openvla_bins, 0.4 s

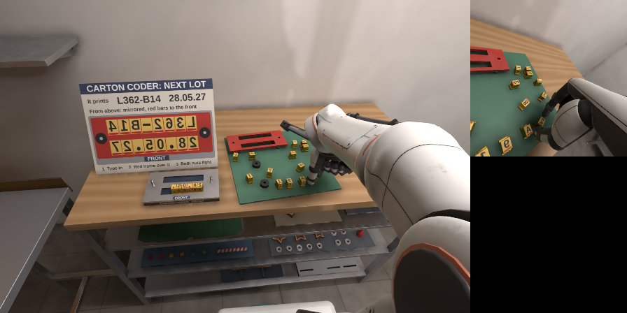R 273 63 742, -3 75 66, 71 -45 54, 18, tips 29 33 177, 30 81 178, 9 62 105, -14 57 94, -31 56 87. Base. Camera 593, 0 -73 -68

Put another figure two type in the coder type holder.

128 128 128 128 128 128 0 127 136 128 128 117 125 128 128 128 128 128 128 128 128 128 128 128 128
